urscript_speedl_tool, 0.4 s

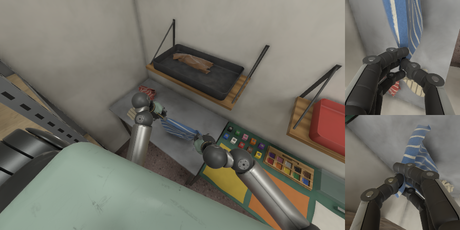R 145 602 277, 2 77 63, -83 37 -43, 0, tips 0 -6 145, 23 -6 143, 0 9 149, -23 -5 144. L -72 604 430, 26 90 34, -66 42 -62, 0, tips 0 6 145, 23 1 144, 0 -11 148, -23 0 145. Base. Head 23 54. Camera 830, 0 81 58, 100 0 0

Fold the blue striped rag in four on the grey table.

speedl(in_tool([-0.046, -0.029, -0.097, -0.14, 0.12, -0.04]), a=5) # right
rq_move(255) # right
set_thumb([0.000, 0.000, 0.000]) # right
set_index([0.000, 0.000, 0.000]) # right
set_middle([0.000, 0.000, 0.000]) # right
set_ring([0.000, 0.000, 0.000]) # right
speedl(in_tool([-0.011, -0.040, -0.111, 0.18, -0.03, -0.11]), a=5) # left
rq_move(255) # left
set_thumb([0.000, 0.000, 0.000]) # left
set_index([0.000, 0.000, 0.000]) # left
set_middle([0.000, 0.000, 0.000]) # left
set_ring([0.000, 0.000, 0.000]) # left
set_base([0.000, 0.000, 0.000])
set_head([0.00, 0.00])
